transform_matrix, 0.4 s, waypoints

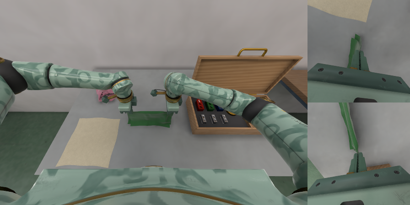R 405 -83 113, 0 -1 -100, 100 1 0, 2. L 406 126 111, 0 0 -100, 100 -1 0, 2. Base. Head 0 54. Camera 123 0 592, 58 0 -81, 0 -100 0
right matrix: -0.008 1.000 -0.004 0.405 1.000 0.008 -0.006 -0.083 -0.006 -0.004 -1.000 0.113; gripper: 0.002
left matrix: 0.012 1.000 -0.005 0.406 1.000 -0.012 -0.001 0.126 -0.001 -0.005 -1.000 0.111; gripper: 0.002
base: 0.000 0.000 0.000
head: 0.001 0.950

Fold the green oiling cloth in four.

right matrix: -0.009 1.000 0.000 0.441 1.000 0.009 -0.003 -0.083 -0.003 0.000 -1.000 0.090; gripper: 0.000
left matrix: 0.014 1.000 0.002 0.442 1.000 -0.014 -0.002 0.126 -0.002 0.002 -1.000 0.088; gripper: 0.000
head: 0.000 0.950
